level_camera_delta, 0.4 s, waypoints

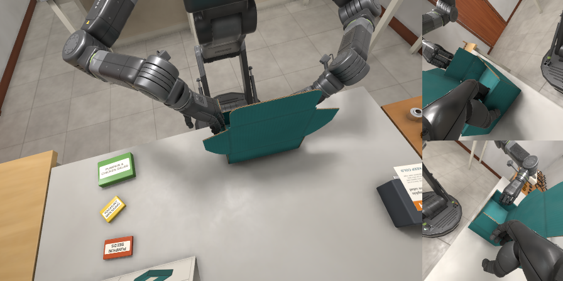R -92 514 339, -22 97 -3, 96 22 19, 44, tips 15 17 124, 21 77 125, 4 77 125, -13 78 122, -28 79 109. L 188 625 398, -6 97 -25, 100 6 -2, 3, tips 17 -37 124, 24 -57 125, 3 -54 125, -12 -51 121, -27 -52 109. Base. Camera 1467, -11 87 48, 99 12 0

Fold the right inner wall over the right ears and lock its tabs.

R548501510501499497501t500500500i500500500m500500499r500500500l500500500 L500500500500500500497t500471486i496518491m501509495r500503499l500500500 B500500500
